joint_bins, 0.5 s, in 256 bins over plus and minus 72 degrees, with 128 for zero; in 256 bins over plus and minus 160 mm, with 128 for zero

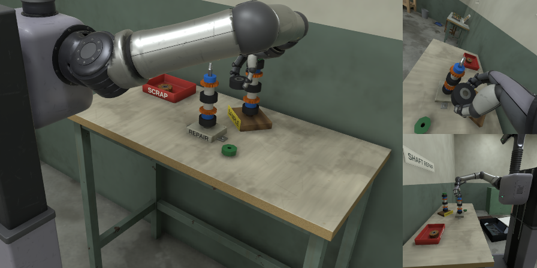R joints 134 59 35 89 -26 -65 -52, 467 -218 985, -30 17 -94, 50 87 0, 43, tips 12 10 105, 20 66 106, 6 65 105, -8 34 49. Torso joints 742. Base. Camera -429 -761 1396, 70 52 -48, 61 -79 4

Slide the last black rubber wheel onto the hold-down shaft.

134 119 133 140 130 137 144 90 128 128 128 128 128 128 128 128 128 128 129 127 128 128 128 128
